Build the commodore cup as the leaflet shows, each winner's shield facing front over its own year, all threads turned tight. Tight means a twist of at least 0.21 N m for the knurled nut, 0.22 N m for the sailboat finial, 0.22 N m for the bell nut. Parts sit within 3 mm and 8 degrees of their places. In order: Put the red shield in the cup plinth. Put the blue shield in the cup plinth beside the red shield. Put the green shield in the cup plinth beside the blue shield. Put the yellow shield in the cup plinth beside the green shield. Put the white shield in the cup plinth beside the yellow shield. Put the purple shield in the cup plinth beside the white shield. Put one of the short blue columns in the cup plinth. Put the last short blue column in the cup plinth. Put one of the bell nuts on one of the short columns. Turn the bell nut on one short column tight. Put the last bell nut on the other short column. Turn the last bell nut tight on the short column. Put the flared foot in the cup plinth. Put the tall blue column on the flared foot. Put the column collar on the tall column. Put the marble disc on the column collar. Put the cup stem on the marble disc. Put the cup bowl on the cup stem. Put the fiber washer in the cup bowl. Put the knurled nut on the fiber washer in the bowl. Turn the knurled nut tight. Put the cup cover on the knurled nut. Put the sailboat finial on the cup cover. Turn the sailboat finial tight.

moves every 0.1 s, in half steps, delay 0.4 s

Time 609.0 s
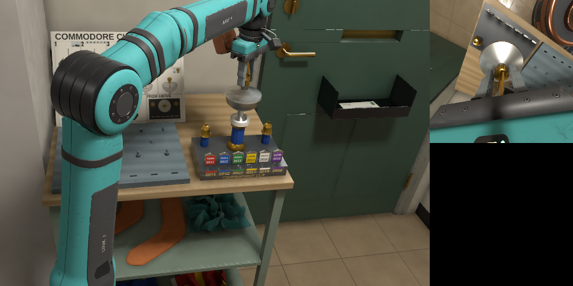C534 R536641528500600500441500419033

R498496497500500500493
R498496497500500500504
R498496497500524500500
R498496497500568500500
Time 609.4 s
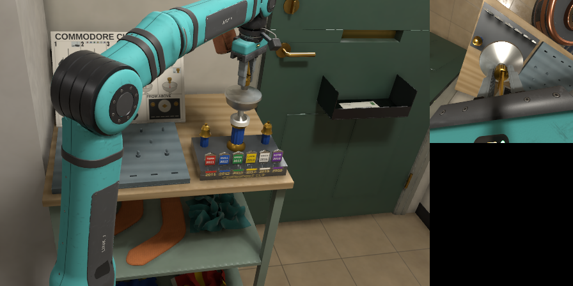C534 R536641527500600500441500419026

R498496497500610500500
R497496497500634500500
R497496498500642500500
R496496498500644500500
R499496498500644500500
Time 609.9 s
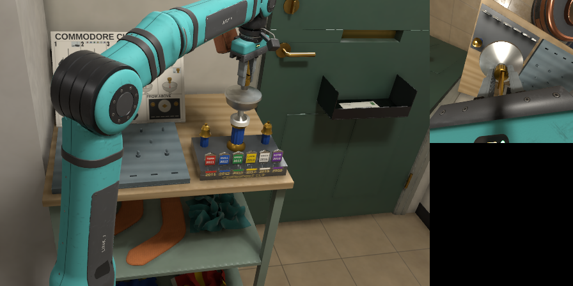C534 R536641527500600500426500433026

R498496498500642500500
R498496498500642500500
R499496498500642500500
R499496498500620500500
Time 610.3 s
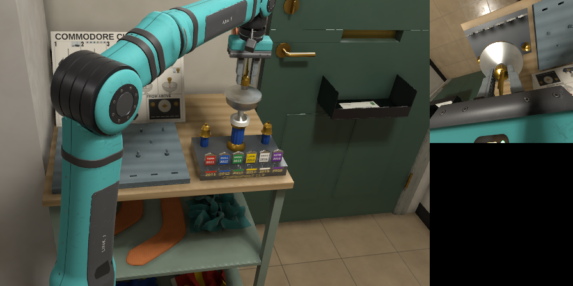C534 R536641527500600500400500507026

R499496499501576499500
R500496497501536498500
hold
hold
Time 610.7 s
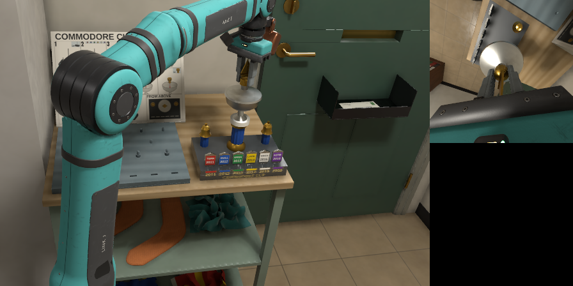C534 R535641527500600500436500577026

hold
R499496497500502500515
hold
hold
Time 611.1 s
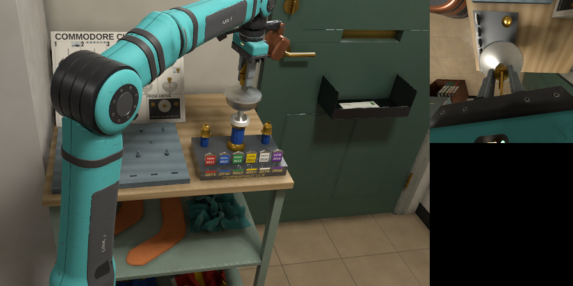C534 R536641528500600500455500589026

hold
R496494498
R496472498
R496446498
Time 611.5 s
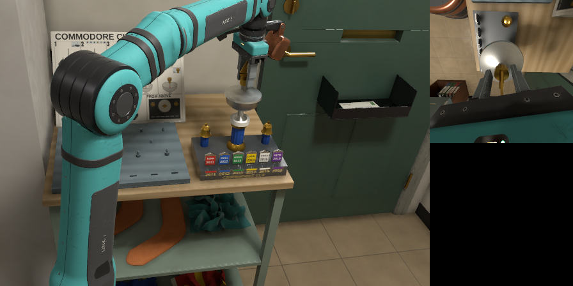C534 R536640527500600500456500590041

R496424498
R498416499
R499414497
R496416494500500500506
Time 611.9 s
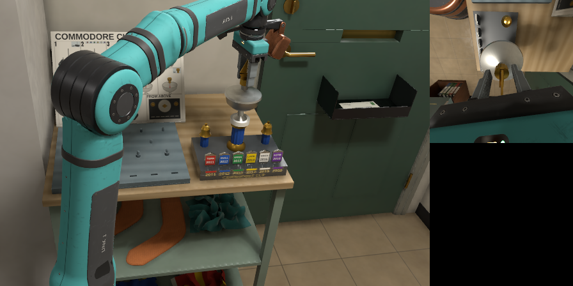C534 R536637527500600500456500590041

R486422478
R472432457500500500515
R451448427
R440468408
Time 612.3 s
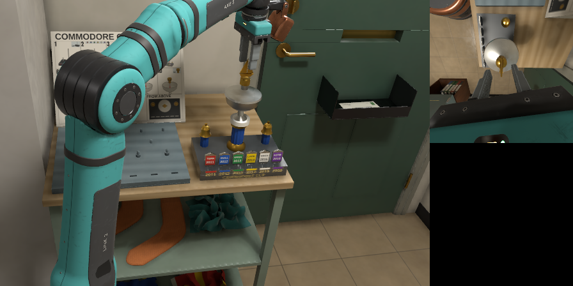C534 R536624527500600500456500590045

R451482423
R471492455
hold
hold
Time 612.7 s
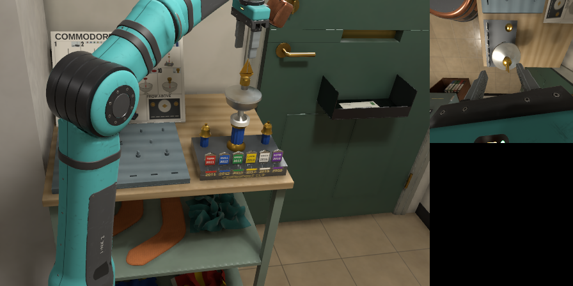C534 R530615518500600500456500590060

hold
hold
hold
hold
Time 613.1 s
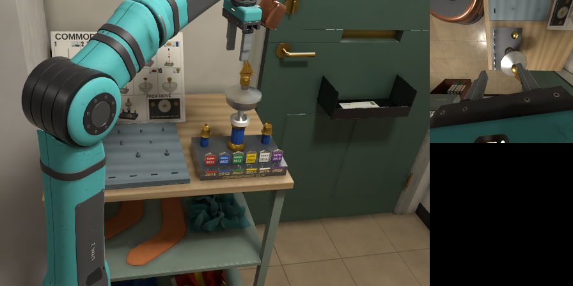C534 R526614513500600500456500590060

hold
hold
hold
hold
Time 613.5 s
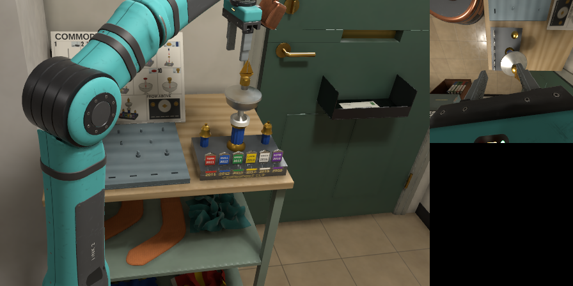C534 R526614513500600500456500590060

hold
hold
hold
hold
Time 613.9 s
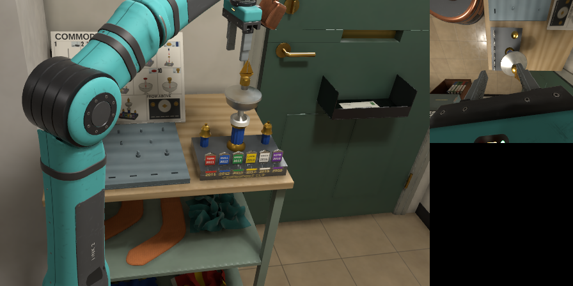C534 R526614513500600500456500590060

done
